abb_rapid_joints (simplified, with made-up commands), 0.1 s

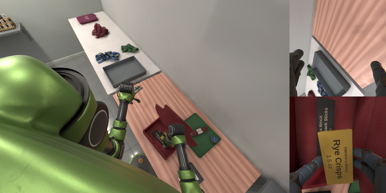R joints -38 -5 97 17 -108 46, 353 -5 116, 29 -2 -96, 95 -10 29, 51, tips 0 -34 145, 12 34 147, -12 34 146. L joints 23 -7 118 -4 -108 -25, 477 369 251, 66 6 -75, -75 7 -66, 126, tips 0 75 145, 12 -74 147, -12 -74 147. Torso joints 812. Base. Camera 92 39 1005, 46 30 -84, 54 -84 0
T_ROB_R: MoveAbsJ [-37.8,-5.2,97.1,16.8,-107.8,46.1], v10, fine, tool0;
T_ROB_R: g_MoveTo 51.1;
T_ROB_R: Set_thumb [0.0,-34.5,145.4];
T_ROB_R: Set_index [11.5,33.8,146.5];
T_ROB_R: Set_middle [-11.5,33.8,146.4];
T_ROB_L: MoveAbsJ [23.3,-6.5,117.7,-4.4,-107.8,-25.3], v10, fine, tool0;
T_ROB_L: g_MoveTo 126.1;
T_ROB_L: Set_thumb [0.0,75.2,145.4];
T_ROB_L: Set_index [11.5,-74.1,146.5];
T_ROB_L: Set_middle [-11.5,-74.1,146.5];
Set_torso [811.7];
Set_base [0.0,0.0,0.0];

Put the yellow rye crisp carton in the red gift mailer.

T_ROB_R: MoveAbsJ [-42.5,5.2,83.1,22.3,-101.9,58.5], v600, fine, tool0;
T_ROB_R: g_MoveTo 36.1;
T_ROB_R: Set_thumb [0.0,-29.1,144.7];
T_ROB_R: Set_index [11.5,29.8,146.0];
T_ROB_R: Set_middle [-11.5,29.7,145.9];
T_ROB_L: MoveAbsJ [23.3,-6.6,117.8,-4.3,-107.8,-25.4], v10, fine, tool0;
Set_base [-0.1,0.0,0.0];
